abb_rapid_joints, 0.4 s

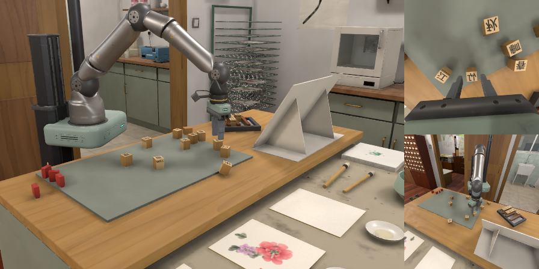R joints 8 41 -3 86 2 53 -46, 621 -98 67, 0 0 -100, -57 82 0, 42. Torso joints 511. Base. Camera 835 -1341 468, -21 93 -30, 98 22 1
MoveAbsJ [7.9,40.7,-2.6,85.9,2.2,53.2,-45.7], vmax, fine, tool0;
g_MoveTo 41.9;
Set_torso [510.7];
Set_base [0.0,0.0,0.0];

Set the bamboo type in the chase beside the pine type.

MoveAbsJ [7.8,42.5,-2.5,86.6,2.3,50.6,-45.3], vmax, fine, tool0;
